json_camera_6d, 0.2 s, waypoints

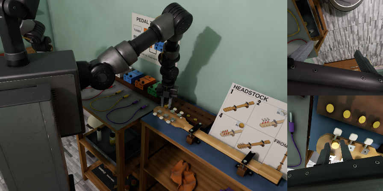R 123 54 1312, -3 85 53, 97 16 -20, 27. L -497 -75 1255, -3 85 53, -94 15 -30, 110. Base. Camera 829, 3 -85 -53
{"right": {"position": [0.123, 0.054, 1.312], "rotation": [0.253, -0.503, 0.826, 0.967, 0.159, -0.199], "gripper": 0.027}, "left": {"position": [-0.497, -0.075, 1.255], "rotation": [0.330, 0.509, -0.795, -0.943, 0.148, -0.297], "gripper": 0.110}, "base": [0.000, 0.000, 0.000]}

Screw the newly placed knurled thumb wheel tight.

{"right": {"position": [0.124, 0.054, 1.311], "rotation": [-0.298, -0.511, 0.806, 0.954, -0.133, 0.268], "gripper": 0.027}, "left": {"position": [-0.497, -0.075, 1.254], "rotation": [0.330, 0.509, -0.795, -0.943, 0.149, -0.297], "gripper": 0.110}, "base": [0.000, 0.000, 0.000]}
